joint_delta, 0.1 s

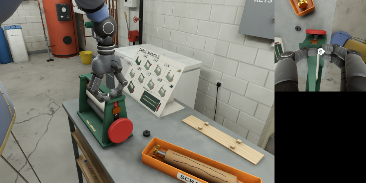R joints 130 31 -112 130 -68 26 -9, 556 -88 218, 0 0 -100, -96 -29 0, 10, tips 0 -18 158, 15 15 160, -15 14 160. Torso joints 640. Camera 447 -744 581, 29 84 -45, 95 -31 2

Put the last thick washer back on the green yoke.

R506500497500503504499505t500497500i500504500m500504500
